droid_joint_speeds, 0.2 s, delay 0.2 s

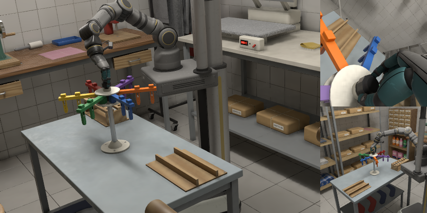R joints -1 49 58 74 -12 52 -51, 433 385 277, 0 0 -100, -9 100 0, 18, tips 12 17 104, 13 60 105, 6 36 62. Torso joints 580. Base. Camera 685 2015 775, -25 -90 -35, -95 30 -9

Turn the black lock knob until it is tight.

[-1.13, -0.76, -1.34, 0.47, -0.51, -0.56, 2.44, 0.98, 0.005, -0.008, 0.003, 0.000, 0.006, 0.003, 0.000, 0.000, -0.013, 0.000, 0.000, 0.000, 0.00]
